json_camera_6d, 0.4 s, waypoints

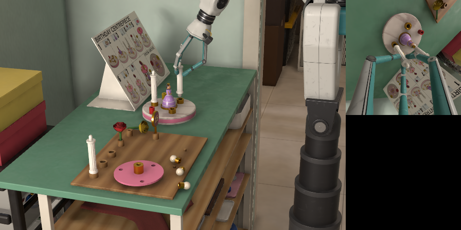R 25 -154 2031, -40 81 43, -90 -43 -3, 16, tips 0 -16 199, 11 7 199, -12 7 198. Camera 813, -2 -92 -40
{"arm": {"position": [0.025, -0.154, 2.031], "rotation": [-0.156, 0.399, -0.904, -0.904, -0.426, -0.032], "gripper": 0.016, "thumb": [0.000, -0.016, 0.199], "index": [0.011, 0.007, 0.199], "middle": [-0.012, 0.007, 0.198]}}

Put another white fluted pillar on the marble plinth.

{"arm": {"position": [0.026, -0.141, 2.035], "rotation": [-0.153, 0.409, -0.900, -0.909, -0.416, -0.035], "gripper": 0.001, "thumb": [0.000, -0.006, 0.195], "index": [-0.001, 0.000, 0.194], "middle": [0.002, 0.002, 0.193]}}
